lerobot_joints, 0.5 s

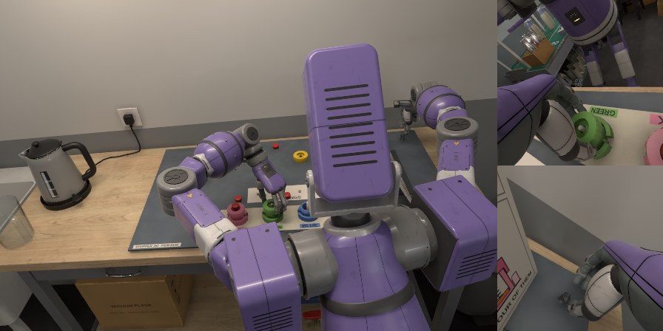R joints 120 44 -101 32 93 -50 10, 691 -502 68, 0 0 -100, 94 -35 0, 24, tips 15 27 124, 24 66 126, 6 66 125, -10 40 66. L joints 121 29 -96 81 130 -93 -101, 459 74 72, 1 0 -100, 89 46 0, 46, tips 16 -15 124, 24 -75 125, 7 -76 125, -10 -43 56. Torso joints 411. Base. Camera -369 233 855, 80 -10 -59, -22 -97 -12
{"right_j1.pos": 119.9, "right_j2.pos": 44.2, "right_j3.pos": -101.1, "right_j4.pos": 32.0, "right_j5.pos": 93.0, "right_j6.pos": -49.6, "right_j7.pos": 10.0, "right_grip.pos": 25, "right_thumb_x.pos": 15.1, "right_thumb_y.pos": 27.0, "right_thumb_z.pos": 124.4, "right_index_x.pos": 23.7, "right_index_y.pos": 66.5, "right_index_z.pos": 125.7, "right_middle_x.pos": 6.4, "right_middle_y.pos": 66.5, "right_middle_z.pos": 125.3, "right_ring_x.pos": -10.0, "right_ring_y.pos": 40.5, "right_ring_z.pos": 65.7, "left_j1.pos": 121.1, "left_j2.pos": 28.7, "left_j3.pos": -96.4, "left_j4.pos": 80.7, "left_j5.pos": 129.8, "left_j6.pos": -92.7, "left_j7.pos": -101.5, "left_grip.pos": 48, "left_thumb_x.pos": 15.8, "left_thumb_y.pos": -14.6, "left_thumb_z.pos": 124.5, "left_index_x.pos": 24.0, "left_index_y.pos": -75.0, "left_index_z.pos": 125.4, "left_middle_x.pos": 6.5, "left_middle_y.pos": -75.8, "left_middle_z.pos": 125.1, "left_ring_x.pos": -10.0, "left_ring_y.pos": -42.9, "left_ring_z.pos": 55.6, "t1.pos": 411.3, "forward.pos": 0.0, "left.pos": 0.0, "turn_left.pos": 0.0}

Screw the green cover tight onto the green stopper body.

{"right_j1.pos": 119.6, "right_j2.pos": 43.9, "right_j3.pos": -101.0, "right_j4.pos": 31.5, "right_j5.pos": 93.3, "right_j6.pos": -49.5, "right_j7.pos": 9.7, "right_grip.pos": 26, "right_thumb_x.pos": 15.1, "right_thumb_y.pos": 26.6, "right_thumb_z.pos": 124.4, "right_index_x.pos": 23.7, "right_index_y.pos": 66.5, "right_index_z.pos": 125.6, "right_middle_x.pos": 6.4, "right_middle_y.pos": 66.8, "right_middle_z.pos": 125.2, "right_ring_x.pos": -10.0, "right_ring_y.pos": 40.4, "right_ring_z.pos": 65.1, "left_j1.pos": 128.2, "left_j2.pos": 13.5, "left_j3.pos": -108.0, "left_j4.pos": 77.5, "left_j5.pos": 120.5, "left_j6.pos": -109.9, "left_j7.pos": -151.2, "left_grip.pos": 34, "left_thumb_x.pos": 15.8, "left_thumb_y.pos": -16.5, "left_thumb_z.pos": 124.5, "left_index_x.pos": 24.0, "left_index_y.pos": -74.5, "left_index_z.pos": 125.4, "left_middle_x.pos": 6.5, "left_middle_y.pos": -75.3, "left_middle_z.pos": 125.1, "left_ring_x.pos": -9.9, "left_ring_y.pos": -42.5, "left_ring_z.pos": 55.8, "t1.pos": 412.3, "forward.pos": 0.1, "left.pos": -0.1, "turn_left.pos": 0.0}
